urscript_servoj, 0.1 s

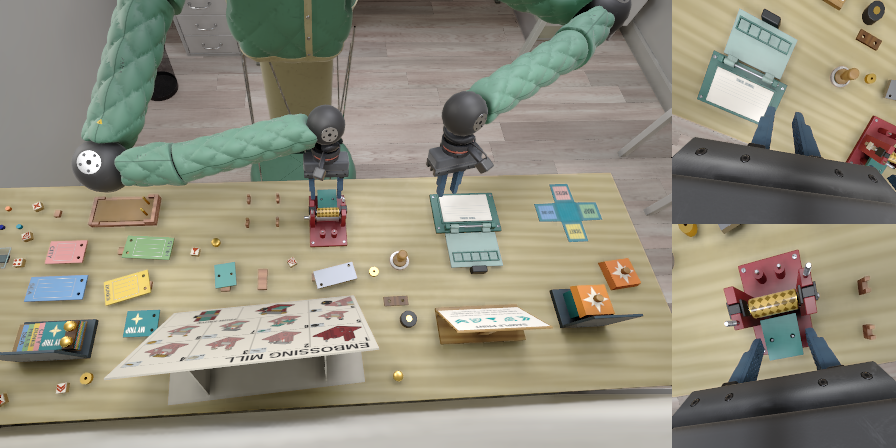R joints 64 22 -90 126 -134 100 99, 537 86 862, 32 0 -95, 1 -100 0, 59. L joints 51 76 -60 135 -119 85 70, 584 380 951, 30 8 -95, 21 -98 -1, 25. Torso joints 697. Base. Camera 1026 57 1722, -42 5 -91, 5 100 4
servoj([1.1239, 0.3859, -1.5635, 2.1960, -2.3340, 1.7407, 1.7318]) # right
rq_move(118) # right
servoj([0.8915, 1.3200, -1.0504, 2.3553, -2.0855, 1.4807, 1.2161]) # left
rq_move(196) # left
set_torso([0.697])
set_base([0.000, 0.000, 0.0000])

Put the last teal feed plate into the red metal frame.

servoj([1.1566, 0.4520, -1.5409, 2.2827, -2.2851, 1.7590, 1.7333]) # right
rq_move(102) # right
servoj([0.8923, 1.3189, -1.0502, 2.3563, -2.0857, 1.4831, 1.2173]) # left
set_base([0.000, 0.000, -0.0001])
